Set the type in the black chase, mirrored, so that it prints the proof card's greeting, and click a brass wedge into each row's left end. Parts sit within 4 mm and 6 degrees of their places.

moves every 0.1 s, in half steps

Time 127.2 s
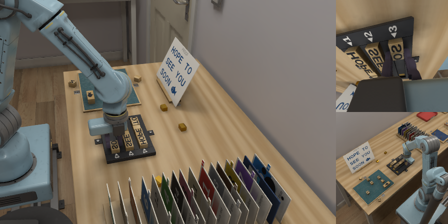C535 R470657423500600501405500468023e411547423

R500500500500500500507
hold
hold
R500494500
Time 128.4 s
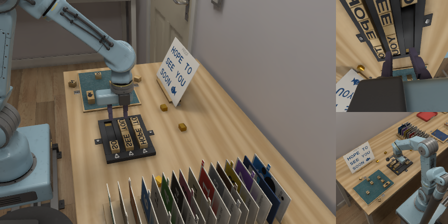C535 R472646447501600497404500472034e408546430

R509500625495510498500
R510500619490516498500
R510500619486522498500
R510500619481526498500
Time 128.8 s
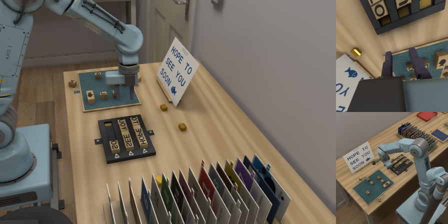C535 R475646474501599489401499484034e416550442

R510500619477532498500
R510500619472538498500
R510500612471540500500
R509500605472540505500
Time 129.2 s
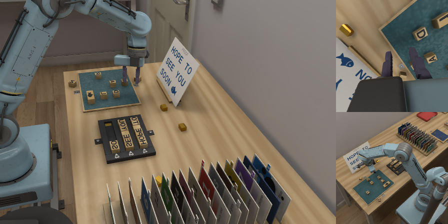C535 R477646500496595469401500512034e426561464

R508502589473536505500
R507502580475534506500
R508506574479532508500
R508514570481528509500
